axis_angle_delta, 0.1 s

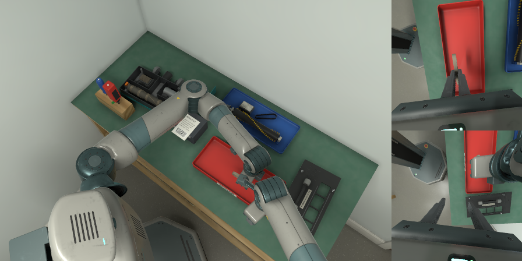R 504 -39 266, 0 0 -100, 94 33 0, 72. L 539 113 124, -4 6 -100, 83 56 0, 9. Base. Camera 302 -175 1297, 10 43 -89, 93 -36 -7

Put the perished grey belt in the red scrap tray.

right position: 0.0 0.0 0.0
left position: 0.2 -1.0 -3.1; rotation: -0.23 -0.12 -0.97 2.5; gripper: 0.0
base: 0.0 0.0 0.0
